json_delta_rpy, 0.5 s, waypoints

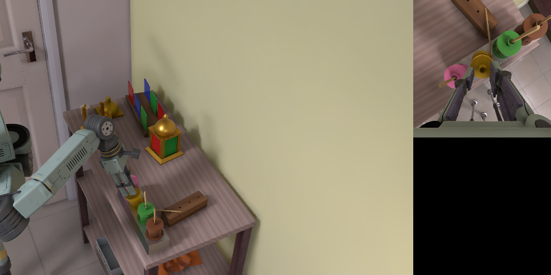R 528 -245 125, 27 -22 -94, -56 -83 3, 31. Base. Camera 117 -1295 1288, 42 64 -64, 87 -49 8

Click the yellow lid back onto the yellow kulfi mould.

{"arm": {"position": {"x": 3.7, "y": -3.4, "z": -13.1}}, "base": {"forward": 0.1, "left": -0.2, "turn_left": 0.0}}
